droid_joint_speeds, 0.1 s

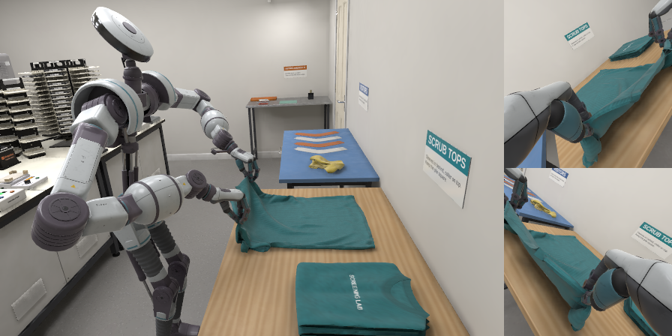R joints 26 68 -53 138 9 -48 57, 459 -179 129, 22 10 -97, 89 39 25, 0, tips 21 49 154, 31 65 156, 4 59 153. L joints 49 78 -79 137 3 -41 71, 458 221 133, 23 -11 -97, -88 39 -26, 0, tips 18 -50 153, 30 -62 155, 5 -62 154. Torso joints 558. Base. Camera 683 -1318 763, -13 93 -35, 99 11 -7

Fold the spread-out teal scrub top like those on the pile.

[-0.16, -0.01, -0.06, -0.06, -0.13, 0.10, 0.00, 1.00, 0.000, 0.000, 0.000, 0.000, 0.000, 0.000, 0.000, 0.000, 0.000, -0.16, -0.03, -0.06, -0.04, -0.15, 0.00, 0.02, 1.00, 0.000, 0.000, 0.000, 0.000, 0.000, 0.000, 0.000, 0.000, 0.000, 0.000, 0.000, 0.000, 0.00]
